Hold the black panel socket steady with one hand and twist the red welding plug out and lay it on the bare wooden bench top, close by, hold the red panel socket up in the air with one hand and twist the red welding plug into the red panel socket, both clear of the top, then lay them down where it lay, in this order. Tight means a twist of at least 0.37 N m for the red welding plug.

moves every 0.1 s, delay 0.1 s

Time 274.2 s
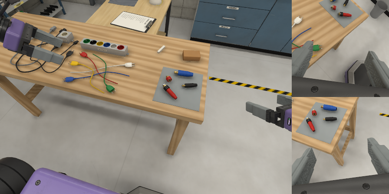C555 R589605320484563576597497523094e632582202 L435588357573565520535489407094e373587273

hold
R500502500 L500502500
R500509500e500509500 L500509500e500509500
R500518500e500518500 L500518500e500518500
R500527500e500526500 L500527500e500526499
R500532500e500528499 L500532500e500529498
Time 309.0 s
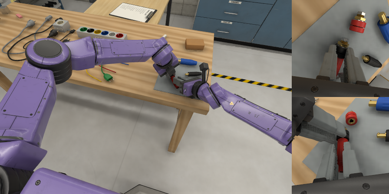C554 R537641378454545576588518543014e613600273 L532643387533588533582456537017e444574333

hold
hold
hold
hold
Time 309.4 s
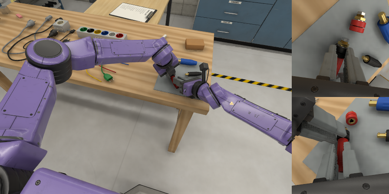C554 R537641378454545576588518543014e613600273 L532643387533588533582456537017e444574333

hold
hold
hold
hold
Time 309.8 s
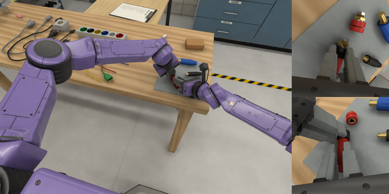C554 R536641378453545576588518543014e613600273 L532643387533588534582456537017e444574333

hold
hold
hold
hold
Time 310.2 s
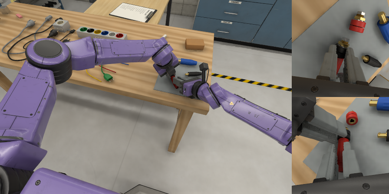C554 R536641378453545576588518543014e613600273 L532643387533588534581456537017e444574333

L506526507497500505500
L507525507496500508500
R493527502 L507525507494500512500
L507525507493499513500
R493528502 L506525507493499514500
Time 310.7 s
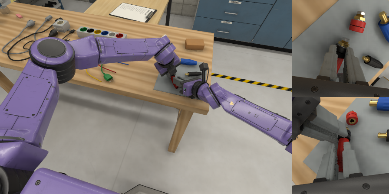C554 R536641378453545576588518544014e613600274 L532643388528591532584461538017e447573333

R493528502494498499500 L506525507493499512500
L506525507495500509500
hold
L505526506
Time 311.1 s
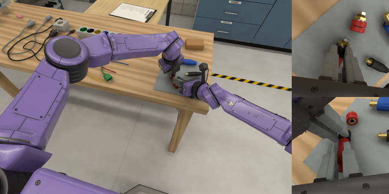C554 R536641378454545576588518543014e612601274 L532642388515595527588474541013e456572332

hold
hold
hold
hold
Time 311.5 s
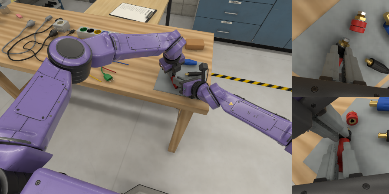C554 R536641378454545576588518543014e613601274 L533642388514595527588476541012e457571332

hold
hold
hold
hold
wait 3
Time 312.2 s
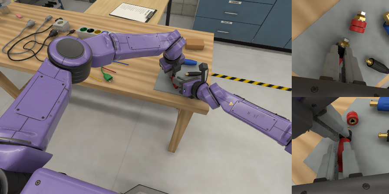C554 R536641378454545576588517543014e613601274 L533642388514595527588476541012e457571332

hold
hold
hold
hold
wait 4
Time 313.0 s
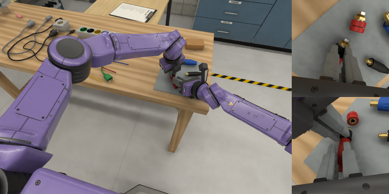C554 R536641378453545576588518544013e613601274 L533642388514595527588476541011e457571332

hold
hold
hold
hold
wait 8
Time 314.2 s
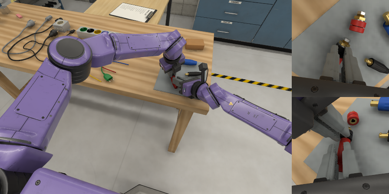C554 R536641378453545576588518544013e613601274 L533642388514595527588476541011e457571332

hold
hold
hold
hold
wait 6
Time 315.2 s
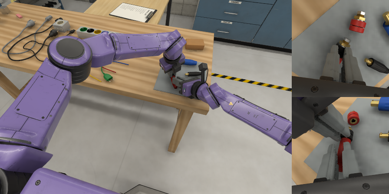C554 R535641378453545576588518544013e613600274 L533642388514595527588475541011e457571332

hold
hold
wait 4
R497524502494499499510 L502522504497500501510
R499519501 L501518502497500501503
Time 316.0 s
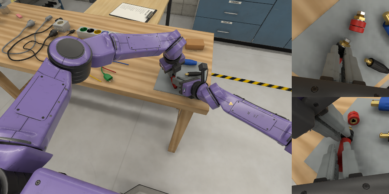C554 R535641378453545576588518544016e613600274 L533642388514595527588475541012e457571331

R502503504 L501511500
R503494502497499500490 L499505499
R502489501498499500490 L499500498
R499485500 L500496499
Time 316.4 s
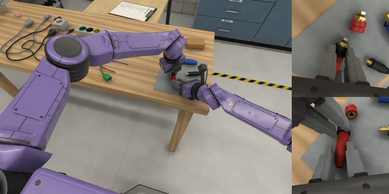C555 R535644375453549574588519543022e612599271 L532642385514596525588477541017e455570329

R497482499 L500492499500499500500
R497481498 L501489499
R497483498501498500492 L501488499
R497486499 L502490500
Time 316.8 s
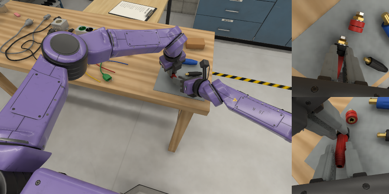C555 R536639374454550573588519543021e613595271 L532639384513596525588477541015e455568328

hold
hold
L502500500
R496497499
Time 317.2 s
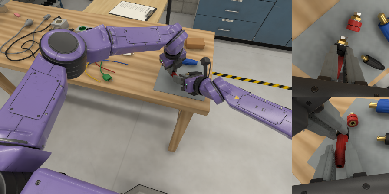C555 R536637374454551573588519543021e614593271 L532637384513596525588477542015e455567328

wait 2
R496502497503497498490 L501499500
R496507496505496495500 L501498499
R496512494507494491500
R497516494507494489500 L501499500
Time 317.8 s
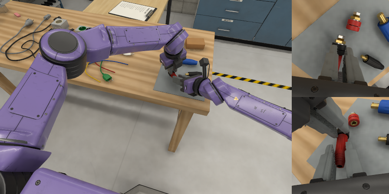C555 R535638374453550573588515546021e614593271 L532636384513596525588477542014e455567328

R499516496506495490500
R499514497504497493500 L500500500500500500503
R500511498 L498501499501500498500
R500510498 L497502497502499496500
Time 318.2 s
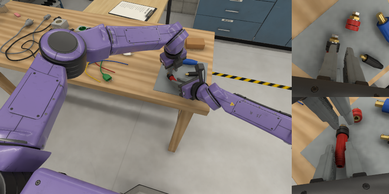C555 R535642373455549574586503550021e613595270 L532636384513596525588477542017e455566328

L495503497503498494500
R499505499499499499510 L494504496503498493500
L493504495503498493500
R499500500 L493504495503498493503
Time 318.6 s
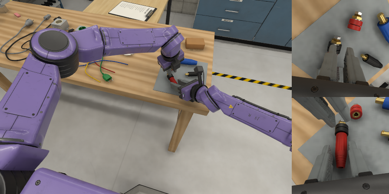C555 R535644372455550574586502551031e613597270 L531637383519594528586470542017e450566328

R501493500500500500500 L494504495503498493500e478499500
R502486500500500501500e503495499 L494504494504498492500e478499500
R503484500497500505500 L494504494504498492500
R503487500494499510500 L494504494503498493500
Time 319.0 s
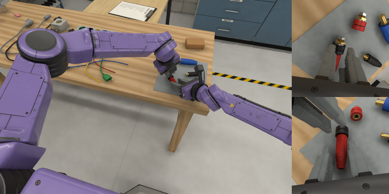C555 R535642372455550574586503551031e613596270 L529638382525591532582462543020e443567329

R504491499491498515500 L494503496503498494500
R506493500489498518483 L495503496502499495500
R508493500489499518500e503480502
R509493501490500518500
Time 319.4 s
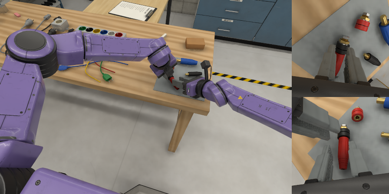C555 R536639372446549568583521552017e615590270 L527639380531588536578455543020e437567328

R506494500492500513500 L500501499500500499500
R504496500
R501498500498499504500 L500500500
R500500500
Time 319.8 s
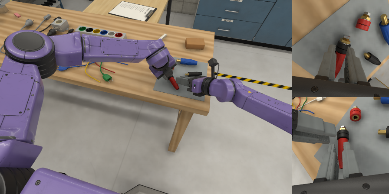C555 R538637372439547564579535549014e616589269 L527639380532588536578454543020e435567328

hold
hold
hold
hold
hold
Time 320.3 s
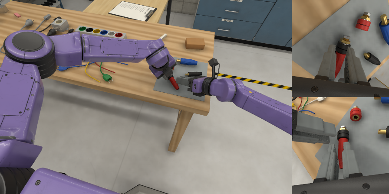C555 R538638372438546564579536550014e616590269 L527639380532588536578454543020e435567328

R499501501500503499500 L501501502500502500500
R498503502500506500500 L502503504500505500500
R497504502500508500500 L504504506500508500500
R496504503500509500500e496491506 L504504507500509500500
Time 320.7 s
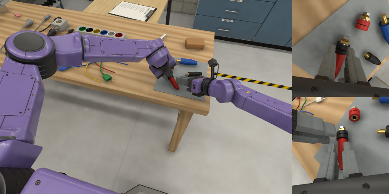C555 R538638373441547566581536547014e616588270 L527640381533588535579454541020e435568328

R495503502500508500500e498505501 L504504506500509500500
R496503502500508501500e498515499 L503504504500508500500
R497504502e499518497 L503504503
R498505501 L503505503
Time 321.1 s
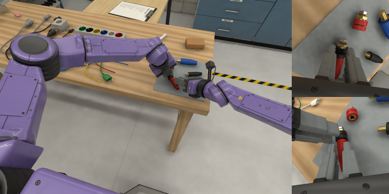C555 R536639373447547571584536540014e615587271 L528641382536588531583454533020e436570329

R498507501 L503507503
R497509500 L503509502
R497511501 L503510502
R496513501 L503513503
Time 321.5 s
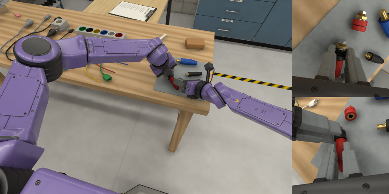C555 R536641374448546572585537538014e614591271 L529642384536588531583454532020e438571329

R495518501 L504517504500500500497
R494522502 L505521504500500500508
R493525502 L505524505
R493528503497499499493 L506526506499500501490
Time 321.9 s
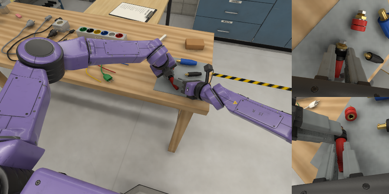C554 R536642376448544574585536539015e614595273 L530643386537587533583453531020e439573332

R493528503496499499492
R493528503495499499492
hold
hold
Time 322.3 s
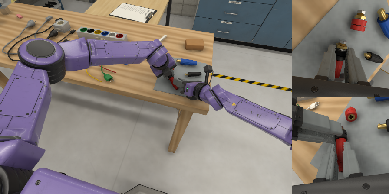C554 R536642377449542575585535538015e614597274 L530643387538586533583452530020e439573333

hold
R495524503 L503523504
R496520502 L501519502
R497517501 L500516501
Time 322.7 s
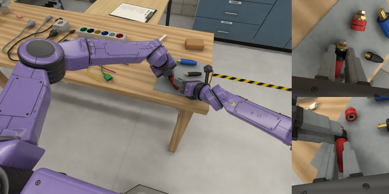C554 R536642377449543575585535538015e614597273 L530643387538586533583452530020e439573332

R498514501 L500513501
R498513501
L500512501
hold
